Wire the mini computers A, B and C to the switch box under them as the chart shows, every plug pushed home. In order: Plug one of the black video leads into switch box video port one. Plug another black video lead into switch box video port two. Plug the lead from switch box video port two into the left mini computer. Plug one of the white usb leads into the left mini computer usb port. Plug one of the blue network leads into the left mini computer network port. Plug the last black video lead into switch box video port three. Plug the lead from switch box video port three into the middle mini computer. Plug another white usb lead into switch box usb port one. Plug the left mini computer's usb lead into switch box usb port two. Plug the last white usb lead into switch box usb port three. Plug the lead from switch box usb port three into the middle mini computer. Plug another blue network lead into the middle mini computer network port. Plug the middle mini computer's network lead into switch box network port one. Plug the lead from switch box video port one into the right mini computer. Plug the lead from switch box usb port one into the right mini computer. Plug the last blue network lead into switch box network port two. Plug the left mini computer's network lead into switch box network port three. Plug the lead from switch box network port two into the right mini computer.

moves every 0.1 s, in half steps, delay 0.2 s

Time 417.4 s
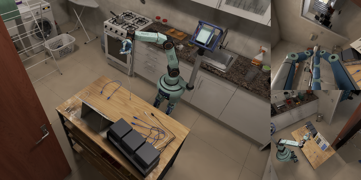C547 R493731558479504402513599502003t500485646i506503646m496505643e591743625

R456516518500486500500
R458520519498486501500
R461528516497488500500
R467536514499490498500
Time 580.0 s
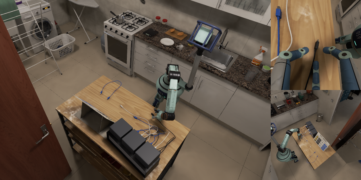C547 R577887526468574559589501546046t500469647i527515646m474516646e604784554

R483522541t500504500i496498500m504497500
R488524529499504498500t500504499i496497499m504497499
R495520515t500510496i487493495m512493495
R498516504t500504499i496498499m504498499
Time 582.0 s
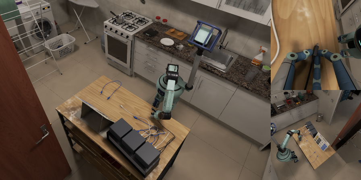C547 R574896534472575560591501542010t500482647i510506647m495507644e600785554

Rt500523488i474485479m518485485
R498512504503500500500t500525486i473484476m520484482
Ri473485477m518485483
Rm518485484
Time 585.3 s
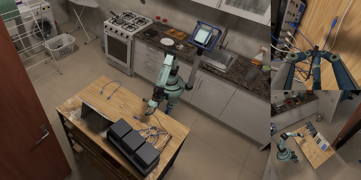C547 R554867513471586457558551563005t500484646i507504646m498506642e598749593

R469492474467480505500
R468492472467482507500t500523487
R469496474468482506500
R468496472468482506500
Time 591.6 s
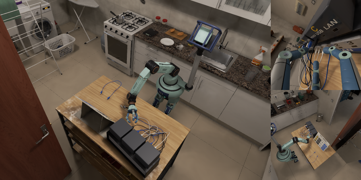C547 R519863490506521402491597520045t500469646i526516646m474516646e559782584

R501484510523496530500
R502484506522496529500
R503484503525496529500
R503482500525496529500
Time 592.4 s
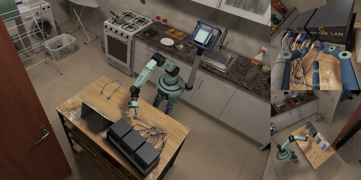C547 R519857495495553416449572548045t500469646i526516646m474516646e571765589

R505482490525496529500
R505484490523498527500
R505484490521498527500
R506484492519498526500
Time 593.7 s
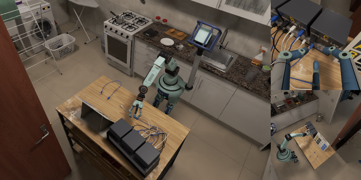C547 R521850491473571435425526561045t500469646i526516646m474516646e584757589

R487492535497526500500
R486506541496532498500
R484514543496534498500
R484518543497536500500
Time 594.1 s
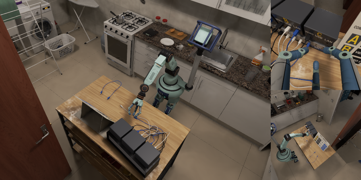C547 R518848497464570438434527570045t500469646i526516646m474516646e586755591

R485524544496538501500
R487524543496536501500
R486524541494534502500
R484526543493536504500
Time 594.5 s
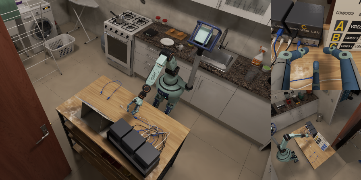C547 R514852507449568448455530584045t500469646i526516646m474516646e588753592

R484528543495536504500
R484528540498536504500
R484528540500536506500
R483526538502536506500
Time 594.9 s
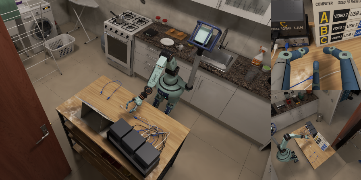C547 R511857516435565461477533592045t500469646i526516646m474516646e588754591

R484526537504536505500
R485526534507536502500
R486526533510536502500
R486524530508536501500
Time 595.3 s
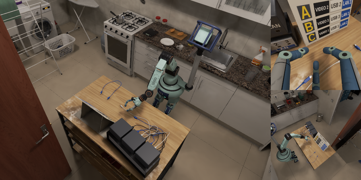C547 R507863526425563481502531595045t500469646i526516646m474516646e586757586

R485524529509536498500
R485524529510534497500
R487522527509534495500
R487522527508534493500
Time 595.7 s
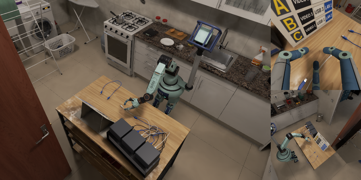C547 R504868533423564506527524593045t500469646i526516646m474516646e584763580

R485524529506534492500
R485526529506534492500
R484526527505534490500
R485526526504534486500
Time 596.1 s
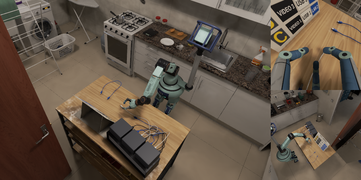C547 R501873540431567528551517584045t500469646i526516646m474516646e580770575

R484526527503534485500
R484526527501532486500
R485530526501528486500
R487532525500524487500
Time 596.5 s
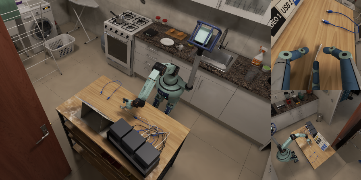C547 R498879547448572545572509569045t500469646i526516646m474516646e573778572

R490532519501518492500
R493530514502510493500
R497518508
hold
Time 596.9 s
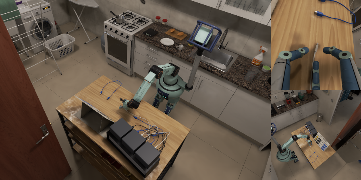C547 R497886551462576553583502556045t500469646i526516646m474516646e567786571

hold
hold
R495508512502506499500t500505500i497498500m503498500
R489516528502510499500
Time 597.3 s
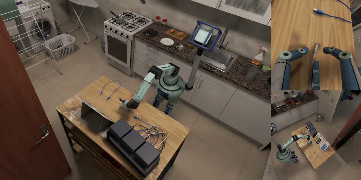C547 R496888552464576554583501556045t500469646i526516646m474516646e565788571

R489522528502510499500t500505500i497498500
R493524519t500504500i497498500m503498500
R497520508500504500500i497498500m503498500
R500514503500502500500t500501500i500499500m500499500
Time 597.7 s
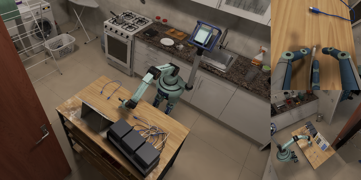C547 R495891557468576557586499550037t500475646i523514646m477514646e563791572

R500516500t500506498i493496498m506496498
R500518500t500500501i498499500m501499500
Rt500504499i495497498m504497499
R498506501t500497501i501501501m495501503
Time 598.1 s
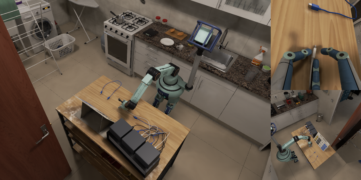C547 R495895558468576557587499549026t500479646i519511645m483511644e562793572

Rm493502503
Rm491502504
Rt500505500i497498501m497499504
R498508501t500505500m498499503
R498512501t500505500i496498500m499498502
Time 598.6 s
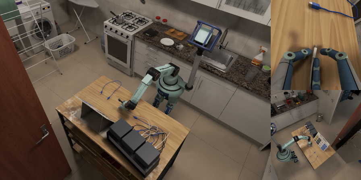C547 R495895558468576557587499549026t500477647i519511646m486510644e561794571

R498512501t500505500i495497500m500498502
R500512503t500505500m499498502
R500512503t500500499i496497500m494500503
R497514503t500499500i495497500
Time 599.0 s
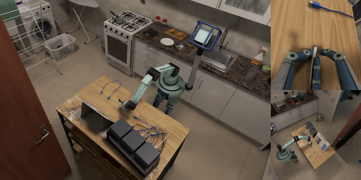C547 R495896557468576557587499549015t500483647i515509647m491508644e561794571

Ri495497500
Ri495497500
Rt500501500i498499499m493499503
Rt500510496i488493492m504493497
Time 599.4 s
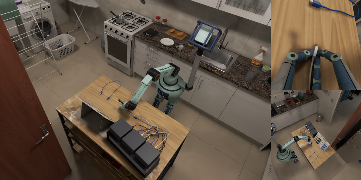C547 R495897557469576557587499549010t500483647i511506647m495508644e561795571

Rt500519490i478487483m514487489
Rt500524485i472484476m521483481
Rt500523486i473484477m519484483
R501508504t500522487
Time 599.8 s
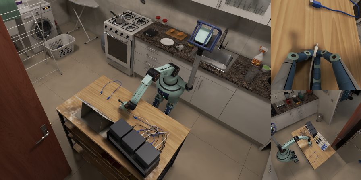C547 R494897557468576557587499550005t500485646i507504646m496507643e561795571

R501502504m518485484
R501490504
R500470503
R500456500t500517491i479488485m513488490
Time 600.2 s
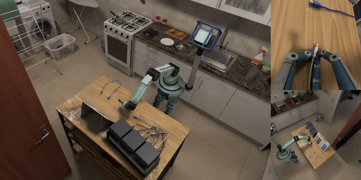C547 R494897558468576557587499549003t500486645i507504646m497506642e561795571

R502468499t500516492i481489487m511489492
Rm511489491
hold
hold
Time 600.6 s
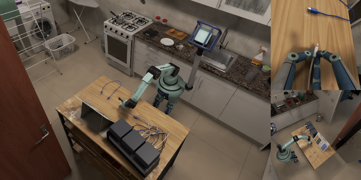C547 R495890558468576557587499549004t500486646i507504646m497506643e563790572

R515488514503500497500
R535476528505498496500
R557464536503492495500
R570456535499486493500t500518490i480488485m513488489
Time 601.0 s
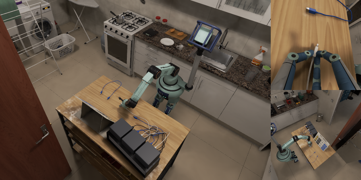C547 R497889560469575558587498550004t500486646i507504646m497506643e563789573

R573454527492480494500
R571458518483476496500t500520488i478486482m516487487
R561466506478476495500t500522486i475485479m518486484
R552470500473476497500t500523486i474484478m519485483
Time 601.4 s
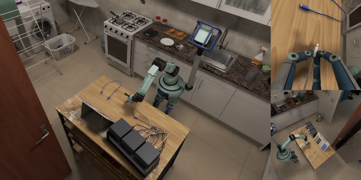C547 R511880566464578551580497561004t500486646i507504646m497506642e573771579

R543476495473476499500
R538478492472478498500
R536480487472480498500
R532482485469480498500
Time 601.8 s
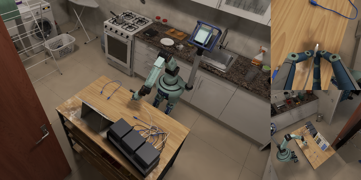C547 R521874565458586528567509574003t500486646i507504646m497506642e584756591

R530484482469480498500
R527486482469482498500
R526488481468482496500
R523488478468482496500
